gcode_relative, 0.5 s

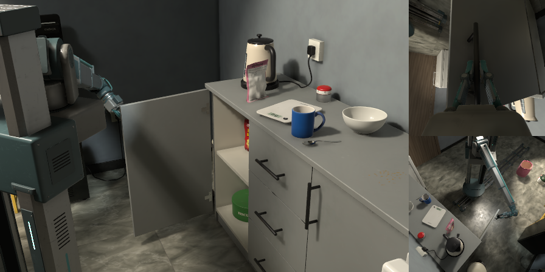R 769 266 240, -2 -70 -71, 100 -3 -1, 11. Base. Camera -828 -956 1004, 82 42 -39, 45 -89 -3

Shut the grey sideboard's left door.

G91 G1 X-52.7 Y-91.1 Z0.0 A0.1 B0.0 C13.4 S0.9
